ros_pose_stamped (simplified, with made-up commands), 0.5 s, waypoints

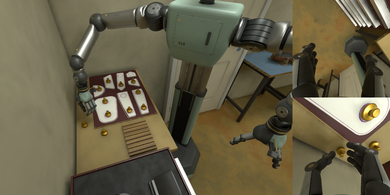R 468 -491 936, 19 10 -98, -8 99 9, 29, tips 0 -24 145, 23 22 146, 0 22 146, -23 23 146. L 380 381 1116, -1 0 -100, 0 -100 0, 126, tips 0 76 145, 23 -74 147, 0 -74 147, -23 -74 147. Base. Camera 866 166 1676, -64 -37 -67, -51 86 2
right_pose: {position: {x: 0.4679, y: -0.4908, z: 0.9357}, orientation: {x: -0.033, y: 0.994, z: 0.049, w: 0.097}}
right_gripper: {position: 0.0286}
right_thumb: {thumb_x: 0.0000, thumb_y: -0.0242, thumb_z: 0.1446}
right_index: {index_x: 0.0230, index_y: 0.0222, index_z: 0.1464}
right_middle: {middle_x: 0.0000, middle_y: 0.0221, middle_z: 0.1465}
right_ring: {ring_x: -0.0230, ring_y: 0.0227, ring_z: 0.1464}
left_pose: {position: {x: 0.3797, y: 0.3806, z: 1.1159}, orientation: {x: -1.000, y: 0.000, z: 0.004, w: 0.000}}
left_gripper: {position: 0.1261}
left_thumb: {thumb_x: 0.0000, thumb_y: 0.0757, thumb_z: 0.1449}
left_index: {index_x: 0.0230, index_y: -0.0741, index_z: 0.1465}
left_middle: {middle_x: 0.0000, middle_y: -0.0741, middle_z: 0.1465}
left_ring: {ring_x: -0.0230, ring_y: -0.0741, ring_z: 0.1465}
base: {forward: 0.0000, left: 0.0000, turn_left: 0.000}

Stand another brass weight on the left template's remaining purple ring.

right_pose: {position: {x: 0.5116, y: -0.4853, z: 0.9078}, orientation: {x: -0.033, y: 0.993, z: 0.047, w: 0.102}}
right_gripper: {position: 0.0287}
right_thumb: {thumb_x: 0.0000, thumb_y: -0.0238, thumb_z: 0.1445}
right_index: {index_x: 0.0230, index_y: 0.0221, index_z: 0.1464}
right_middle: {middle_x: 0.0000, middle_y: 0.0220, middle_z: 0.1464}
right_ring: {ring_x: -0.0230, ring_y: 0.0230, ring_z: 0.1465}
left_pose: {position: {x: 0.3794, y: 0.3810, z: 1.1157}, orientation: {x: -1.000, y: 0.000, z: 0.005, w: -0.001}}
base: {forward: -0.0001, left: 0.0001, turn_left: 0.000}
